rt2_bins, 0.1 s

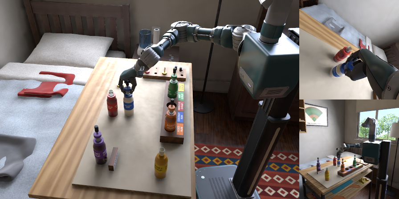R 596 -176 164, 0 0 -100, 93 -36 0, 15, tips 16 33 124, 24 63 125, 6 63 125, -10 40 59, -21 40 53. Base. Camera 630 845 934, -11 -77 -63, -99 13 2

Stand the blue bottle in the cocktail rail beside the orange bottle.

0 123 130 132 128 128 129 254 128 130 127 128 127 128 128 127 128 128 128 128 128 128 127 128 128 128
